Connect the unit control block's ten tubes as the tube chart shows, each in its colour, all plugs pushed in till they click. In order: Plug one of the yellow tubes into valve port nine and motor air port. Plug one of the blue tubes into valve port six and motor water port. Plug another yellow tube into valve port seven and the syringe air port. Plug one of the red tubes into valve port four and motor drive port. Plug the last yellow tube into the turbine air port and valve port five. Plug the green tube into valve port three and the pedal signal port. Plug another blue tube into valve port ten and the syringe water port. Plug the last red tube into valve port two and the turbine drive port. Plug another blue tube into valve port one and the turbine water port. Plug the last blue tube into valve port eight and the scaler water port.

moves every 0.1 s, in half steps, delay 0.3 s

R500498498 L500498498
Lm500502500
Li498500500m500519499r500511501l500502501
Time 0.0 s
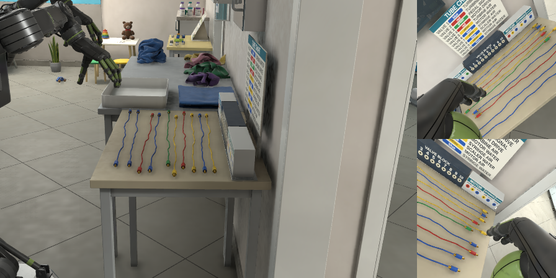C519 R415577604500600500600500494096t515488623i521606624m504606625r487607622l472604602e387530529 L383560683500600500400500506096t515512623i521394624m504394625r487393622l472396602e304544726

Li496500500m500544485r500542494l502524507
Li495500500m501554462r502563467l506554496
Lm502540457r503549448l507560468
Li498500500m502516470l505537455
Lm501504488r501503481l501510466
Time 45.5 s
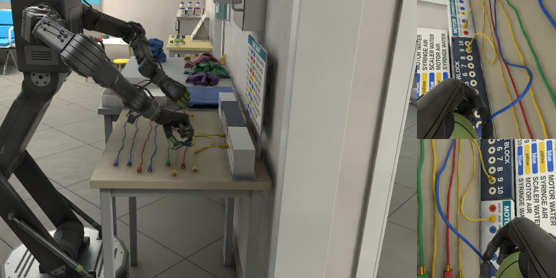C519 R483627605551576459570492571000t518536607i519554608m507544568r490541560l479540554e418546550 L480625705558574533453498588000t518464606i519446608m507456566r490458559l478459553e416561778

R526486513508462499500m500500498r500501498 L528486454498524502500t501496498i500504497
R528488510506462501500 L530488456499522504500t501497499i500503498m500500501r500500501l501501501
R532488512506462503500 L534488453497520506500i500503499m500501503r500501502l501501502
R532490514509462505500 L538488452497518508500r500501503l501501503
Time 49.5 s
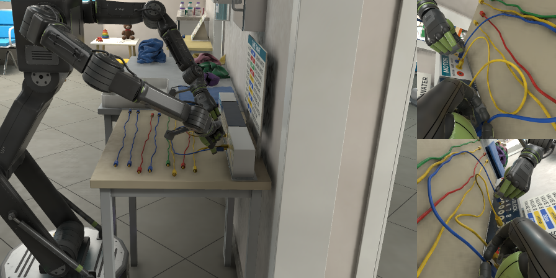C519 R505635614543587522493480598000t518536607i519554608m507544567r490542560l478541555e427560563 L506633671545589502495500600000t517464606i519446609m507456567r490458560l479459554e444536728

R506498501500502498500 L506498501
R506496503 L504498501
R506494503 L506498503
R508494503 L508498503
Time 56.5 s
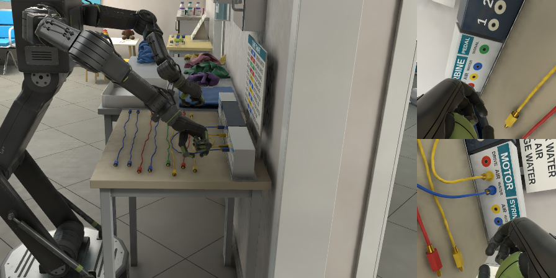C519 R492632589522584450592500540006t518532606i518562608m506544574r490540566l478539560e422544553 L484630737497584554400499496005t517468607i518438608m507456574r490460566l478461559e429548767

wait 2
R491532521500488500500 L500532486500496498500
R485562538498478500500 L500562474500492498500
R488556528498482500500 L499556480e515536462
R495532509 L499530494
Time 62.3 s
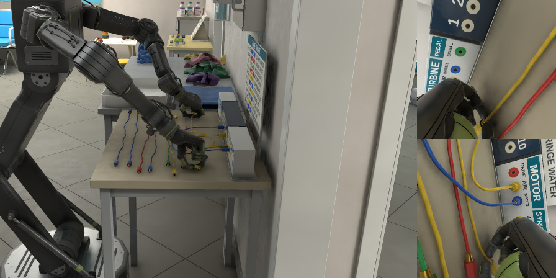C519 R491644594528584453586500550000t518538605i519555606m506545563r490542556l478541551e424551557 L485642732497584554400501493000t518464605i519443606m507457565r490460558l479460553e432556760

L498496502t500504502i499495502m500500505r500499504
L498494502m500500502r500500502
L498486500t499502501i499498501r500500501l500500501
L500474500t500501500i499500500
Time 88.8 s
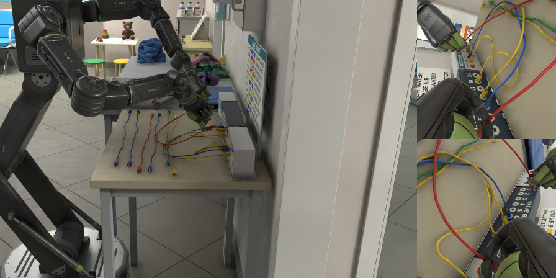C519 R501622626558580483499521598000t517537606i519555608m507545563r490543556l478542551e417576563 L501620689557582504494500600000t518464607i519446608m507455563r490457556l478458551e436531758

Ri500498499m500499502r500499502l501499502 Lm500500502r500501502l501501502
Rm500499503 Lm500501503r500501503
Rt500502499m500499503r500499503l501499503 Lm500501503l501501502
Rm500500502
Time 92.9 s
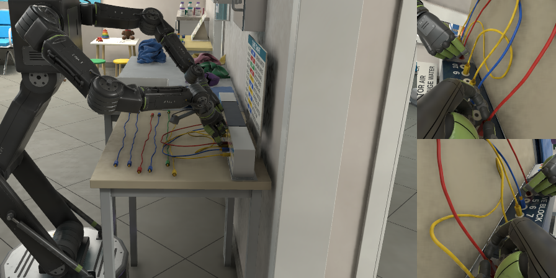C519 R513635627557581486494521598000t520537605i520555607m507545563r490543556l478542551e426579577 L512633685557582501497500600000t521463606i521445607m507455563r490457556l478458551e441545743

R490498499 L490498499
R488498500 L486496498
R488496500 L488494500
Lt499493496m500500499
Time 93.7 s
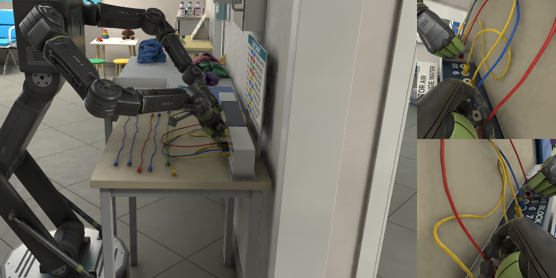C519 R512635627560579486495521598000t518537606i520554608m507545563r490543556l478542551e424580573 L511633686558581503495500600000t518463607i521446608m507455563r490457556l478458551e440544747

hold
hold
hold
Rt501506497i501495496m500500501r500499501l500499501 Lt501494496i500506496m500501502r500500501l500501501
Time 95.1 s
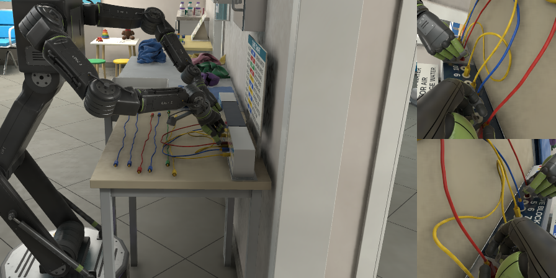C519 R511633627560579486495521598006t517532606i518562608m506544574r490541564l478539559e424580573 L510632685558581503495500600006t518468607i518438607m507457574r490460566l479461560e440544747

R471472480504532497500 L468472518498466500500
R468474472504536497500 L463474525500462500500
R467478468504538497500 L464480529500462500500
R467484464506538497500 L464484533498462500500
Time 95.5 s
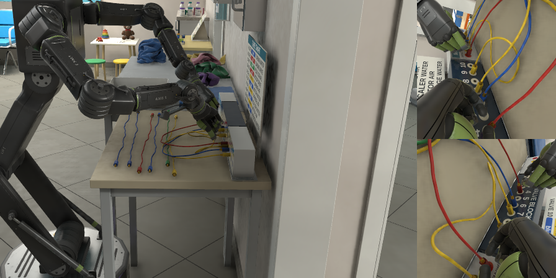C519 R507628625558579480509519598006t517532606i518562608m506543574r490540566l478539560e420580569 L506627687557581510482501598006t518468607i518437607m507457574r490460566l479461560e439540751

R469490464506538497500 L464490535498464500500
R471492462504536497500 L467492537500464500500e490504517
R470494460504536497500 L467494539500462502500
R470498458504538497500 L467496539500462502500
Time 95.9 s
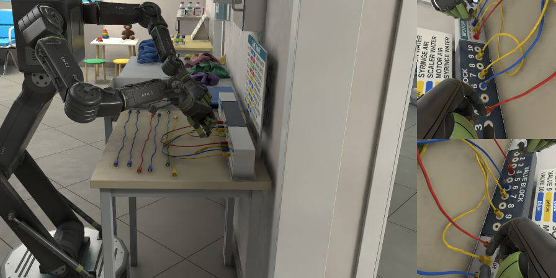C519 R500624617552579467536514592005t517532606i518562608m506543574r490540566l478539560e413581562 L498623694552582525454501589006t518468607i518437607m507457574r490460566l479461560e435539759

R470500460504538499500 L465500539500462500500
R470500460504536497500 L467498539500462500500
R470500458504536497500 L469500541500462502500e497510505
R472502457504536497500 L469502539498464502500e498510500
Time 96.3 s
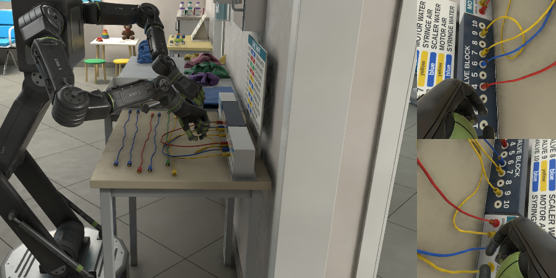C519 R493624608543579457560510579005t517532606i518562608m506543574r490540566l478539560e405583559 L490623703542582538431501572006t518468607i518437607m507457574r490460566l479461560e433541763

R472504459504536497500 L467504539500464500500e497510505
R472506459504538497500 L469504539500462500500e498512500
R472508459504538497500 L469506539500462502500
R472510459504536497500 L469508539500462502500
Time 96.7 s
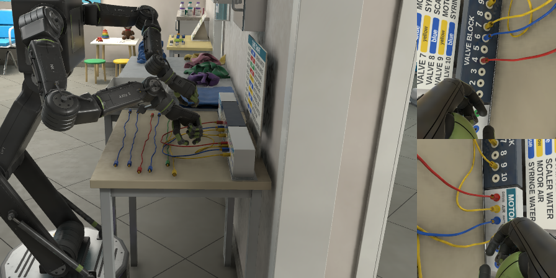C519 R487624598532580450580506560005t517532606i518562608m506543574r490540566l478539560e399585557 L483623712529583548413501550006t518468607i518437607m507457574r490460566l479461560e431543766

R470512460504536497500 L467510539500462500500
R471512462504536497500 L469512539498462500500
R471516466504536497500 L471516536498464502500
R476518473504530499500 L475516528500470502500e501514494
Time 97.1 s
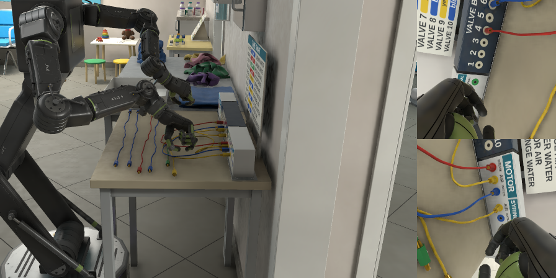C519 R480627589519582446593503536005t517532606i518562608m506543574r490540566l478539560e393587556 L476625721513583553403501523006t518468607i518437607m507457574r490460566l479461560e430547766

R483516482502522500500 L482514517502478500500
R491508491500514500500 L489510508500486500500
hold
hold
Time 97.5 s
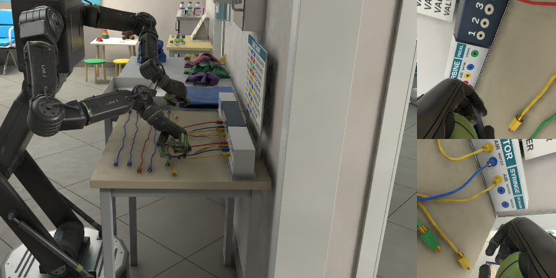C519 R475630582507584446599500512005t517532606i518562608m506543574r490540566l478539560e389590557 L469629728499584554400500499006t518468607i518437607m507457574r490460566l479461560e429551767

R508534511500502500500 L498532484
R517564518 L498562468502500500500
R514556512500502498500 L498556474
R505530503 L499530490
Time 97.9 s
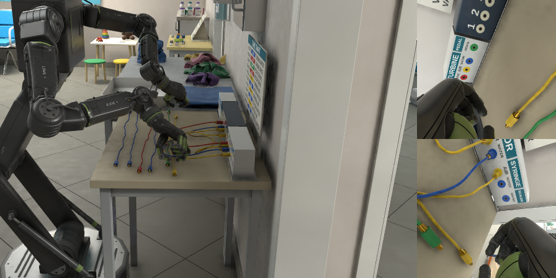C519 R474632581504584445600500508005t517532606i518562608m506543574r490540566l478539560e388591558 L469631728497584554400500494006t518468607i518437607m507457574r490460566l479461560e429552766

R496516501 L498516500e503506492
R494514503i500501501 L498510502
R494516503t500500501
Ri500501502 L500502500
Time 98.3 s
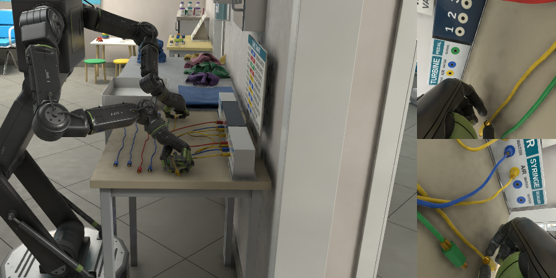C519 R477642583504584445600499506005t517532606i518561607m506543574r490540566l478539560e389596563 L468641723497584555400500494006t518468607i518437607m507457574r490460566l479461560e431560760

L500502500
Rt501504501i500497502 Lt500495500i500504501
hold
Rt501502501i500496501 Li501505500
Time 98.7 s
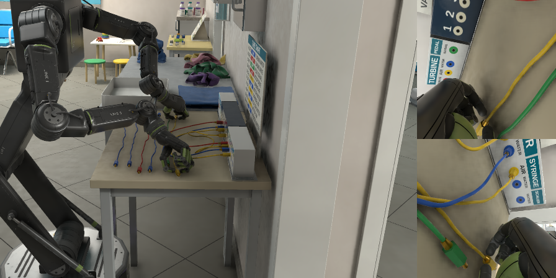C519 R477642583505584446600498506004t517533605i518561606m506544574r490540566l478539560e389596564 L468642723497584555400500494006t517468606i518438607m507457574r490460566l479461560e431560759

Rt501500500i500499500m500500499l500500499 Li501505500
Rt501503498i500498499m500500497r500501498l501501498 Li500505500
Rt502505497i501496498r500500497l501500497 Lt500499500i500504501
Rt502505498m500500497r500500497l501501497 Lt501502500i500501500
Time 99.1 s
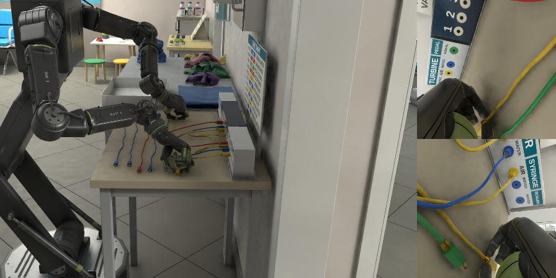C519 R478642583505584446600498506003t517534606i518560607m506543574r490540566l478539560e389596564 L469642723497584555400501494000t517463606i519442607m507457574r490460566l479461560e431560759

Rm500500497r500500497 Lt501499498i501502498m500500499r500500499l500500499
Rm500500497r500500497l501500498 Lt501497497i501504497m500500497r500500497l500500497
Rm500500497r500500497l500500498 Lt501496497l501500497
Lt501495498i501505498m500500497r500500497
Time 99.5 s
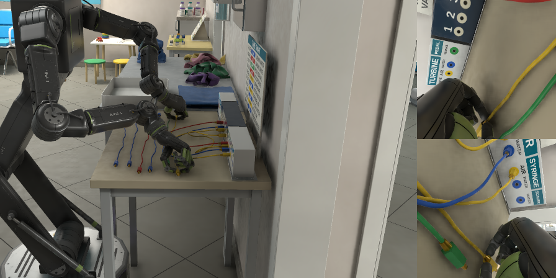C519 R478642583505584446600498506002t517535605i518560606m506544571r490540563l479540557e389596564 L469642723497584555400501494000t517464606i519444608m507457574r490460566l479461560e431560759

R492514501m500500497r500500497l500500498 L497500505m500500497r500500497l501499498
R492514499 L497502506m500500497l500500498
Rm500500497r500501498l500501498 Lm500500497r500500497l500500498
L497502505i500505498m500500497l500500498
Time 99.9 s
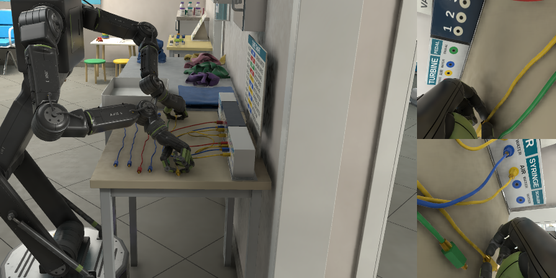C519 R478642583505584446600498506001t517535604i518560606m507544567r490540560l479540554e389596564 L469642723497584555400500494000t518463606i519445607m507456571r490460562l479461556e431560759

Lm500500497r500499497l500499498
Rt501503500m500501499r499501499l500501499
Lm500500497r500499498l500499498
R492512499t500502500i500498500
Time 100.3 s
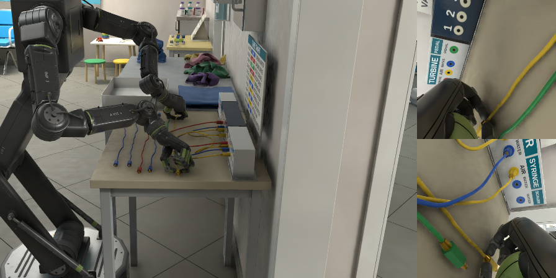C519 R478642583505584446600498506001t517535604i518560605m507544564r490541558l479541552e389596563 L469642724497584554400500494000t518464606i519445607m507456567r490460559l479460554e431560760

Rt500499500i500501500m500499501r501499501l500499501
R492510499 Lm500499499r499499499l500499499
R492508499
R494506501i500499501
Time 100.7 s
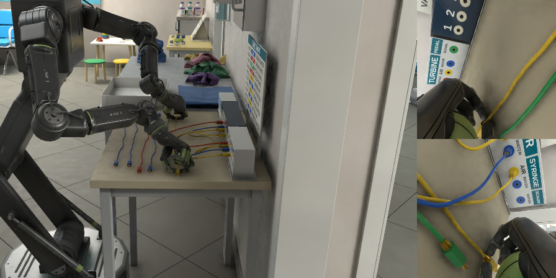C519 R478642583505584446600498506002t517535604i518560605m507545563r490542557l478542551e389596563 L469642724497584554400500494000t518464606i519445607m507456563r491459557l478459552e431560760

R494504501t500499502i499503503m500500510r499500508l501499507
R494494501t501501501i500501502m500500509r499500507l501499506
R494484499t501504500i500498501m500501503r499501502l501500502
R497470494t501503499m500500497r500500497l500500498
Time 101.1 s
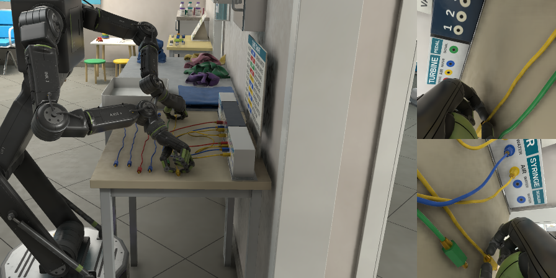C519 R477642583505584446600498506003t517534604i518561605m507543565r491540558l478540553e389596563 L469642724497584555400500494000t518464606i519445607m507455563r490458556l478458551e431560760

R498462488t500496501i500500501m500500502r500500502l500500502
R498460484m500500502r500500502l500500502
R498460484m500500502r500500502l500500502
R496470488m500500502r500500502l500500501
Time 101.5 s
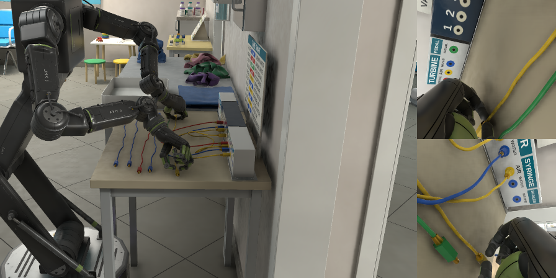C519 R477638582504584446600499506000t518537604i518560606m507543570r490540562l479540556e389595562 L469642724497584555400500494000t518464606i519445607m507455563r490458556l478458551e431560760

R497484494
R498494500r500500501
hold
hold
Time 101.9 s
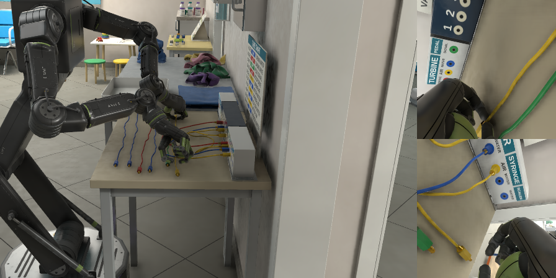C519 R476632578504584446600499507005t517532606i518561608m507543573r490540566l478539559e389592558 L469642724497584555400500494000t518464606i519445607m507455563r490458556l478458551e431560760

hold
R505532522500492500500
R509564539500484500500
R506556529500488500500
R500530512
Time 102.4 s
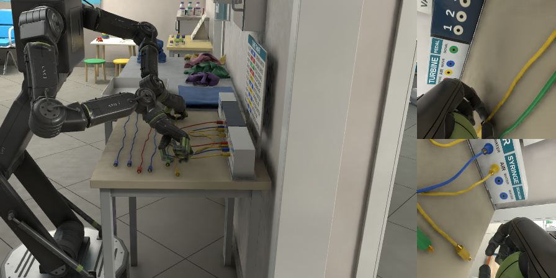C519 R477632579505584446600499507006t517532606i518561608m507543574r490540566l478539559e389591558 L469642724497584555400500494000t518464606i519445607m507455563r490458556l478458551e431560760

R498516502
R496516503
Rt500500501i499502502
hold
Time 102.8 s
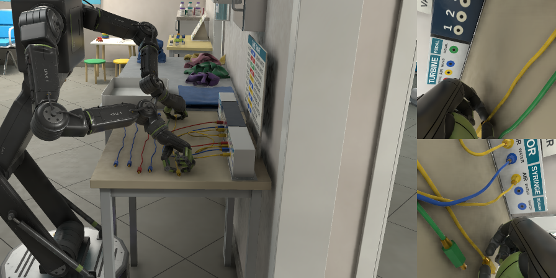C519 R478642584508584446599499514005t517532606i518561607m507543574r490540566l478539559e389595562 L469642724497584555400500494000t518464606i519445607m507455563r490458556l478458551e431560760

hold
R491510507t501500502i499503503
R487506512t501504501i500498502
R487506512i500497502
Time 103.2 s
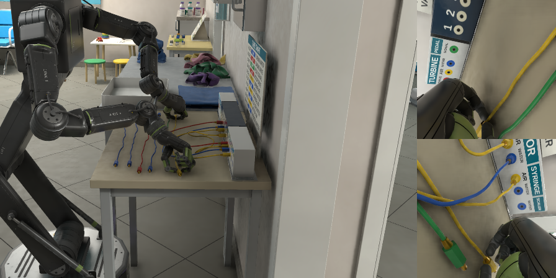C519 R479642583509584446599498514004t517533605i518560606m507543574r490540566l478539559e389595563 L468642724497584555400500494000t518464606i519445607m507455563r490458556l478458551e431560760

Rt501504500i501495500
Ri500495500
Ri501495500
Rt500498499i500499499
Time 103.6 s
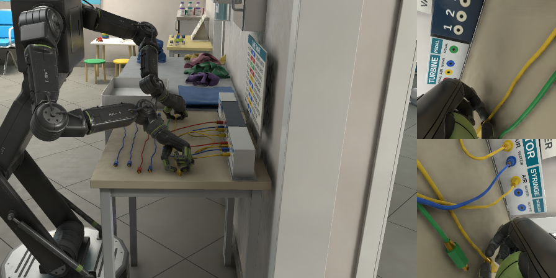C519 R478642585509584446599498514001t517536606i518560608m507543574r490540566l478539559e389596563 L469642724497584555400500494000t518464606i519445607m507455563r490458556l478458551e431560760

Rt501500498i501497498m500500498r500500498l501500499
Rt501503497i501495497m500500497r500500497l501500497
R494506501t501505498i501495499m500500497r500500497
R496506499m500500497r500500497l501500497
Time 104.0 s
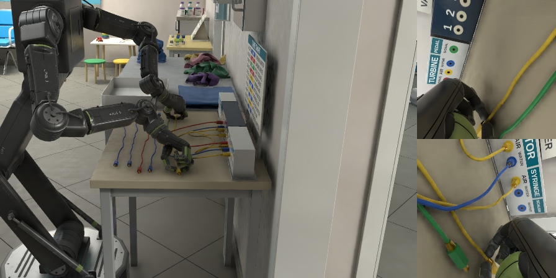C519 R478642585509584446599499514000t517536606i518558607m507543574r490540566l478539559e389596563 L469642724497584555400500494000t518464606i519445607m507455563r490458556l478458551e431560760

R495506497m500500497r500500497
R495506495498500502500i501495499m500500497r500500497l500500498
Rm500500497r500500497l500500498
Rm500500497l500500498
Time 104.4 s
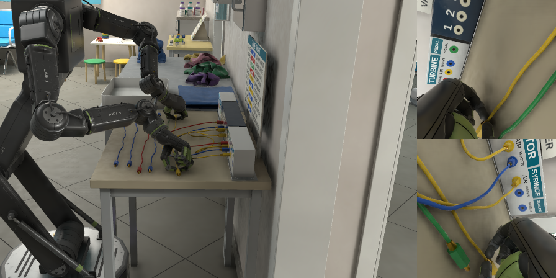C519 R478642585509584446599499514000t518537605i519556606m507543570r490540562l479540556e389596563 L468642724497584555400500494000t518464606i519445607m507455563r490458556l478458551e431560760

Rm500500497r500501497l500501498
R494504497498500502500 L496500503
R488492498492496501500i500496499m500501498l500501498 L492488501508504501500
R475478497484492500500m500501498r500501499 L482472498516508500500t500495498r500499499
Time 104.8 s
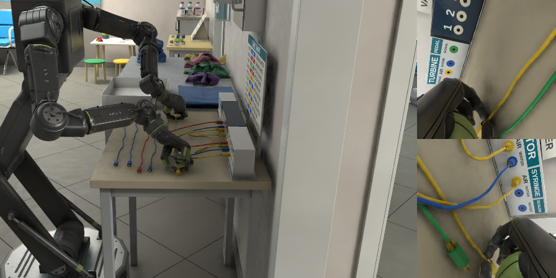C519 R478642585509584446599499514000t518537605i519556606m507543566r490540558l479540553e389596563 L469642724497584554400500494000t518464606i519445607m507455563r490458556l478458551e431560760

R451466499475488495500t500503499l500501499 L459464494524512499500t500497499i501503499r500499500
R425466500473484494500t500502499i500498499r499502500l500501500 L432466491528516500500t500498499i500501499m500500502r500500501l501501501e515496474
R407478501477480495500t500501500m500500502r499501501l500500502 L416476489522520499500m500500503r500501503l501501502
R405486501485478496500t500502499m500500503r500500502 L414486492514522498500i500502499m500500503l501501503
